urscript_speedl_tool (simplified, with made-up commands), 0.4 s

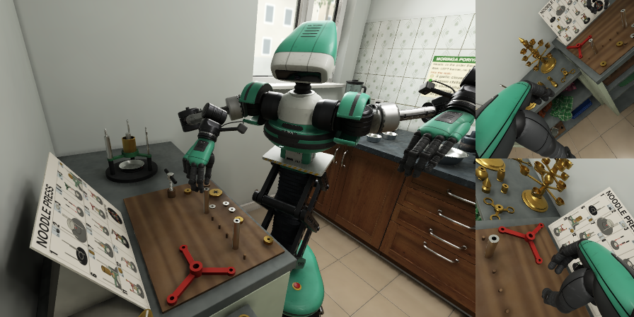R -88 364 636, 0 100 0, -35 0 -94, 32, tips 15 24 124, 24 70 125, 7 70 126, -10 40 66, -22 39 59. L 447 217 519, 0 100 -1, 90 1 43, 96, tips 15 12 123, 21 -106 124, 4 -106 125, -13 -107 122, -28 -104 102. Base. Camera 539, 2 39 92, 100 -5 0

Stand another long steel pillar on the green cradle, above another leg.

right: speedl(in_tool([0.226, 0.065, 0.056, 0.00, 0.00, -0.19]), a=5)
right: rq_move(171)
right: set_thumb([0.000, 0.000, 0.000])
right: set_index([0.000, 0.000, 0.000])
right: set_middle([0.000, 0.000, 0.000])
right: set_ring([0.000, 0.000, 0.000])
right: set_little([0.000, 0.000, 0.000])
left: speedl(in_tool([0.000, 0.000, 0.000, 0.00, 0.00, 0.00]), a=5)
left: rq_move(0)
left: set_thumb([0.000, 0.000, 0.000])
left: set_index([0.000, 0.000, 0.000])
left: set_middle([0.000, 0.000, 0.000])
left: set_ring([0.000, 0.000, 0.000])
left: set_little([0.000, 0.000, 0.000])
set_base([0.000, 0.000, 0.000])
